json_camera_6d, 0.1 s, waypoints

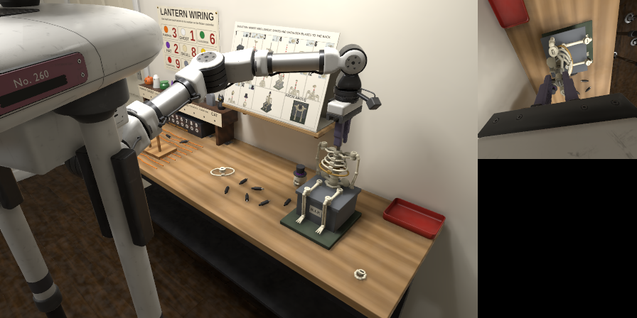R 287 -54 938, 3 87 49, -69 37 -62, 21. Base. Camera 1482, -2 -87 -50
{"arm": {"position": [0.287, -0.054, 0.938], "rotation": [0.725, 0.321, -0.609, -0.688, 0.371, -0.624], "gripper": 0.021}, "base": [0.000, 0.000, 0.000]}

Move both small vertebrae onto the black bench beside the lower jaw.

{"arm": {"position": [0.288, -0.085, 0.909], "rotation": [0.724, 0.324, -0.609, -0.689, 0.370, -0.623], "gripper": 0.014}, "base": [0.000, 0.000, 0.000]}
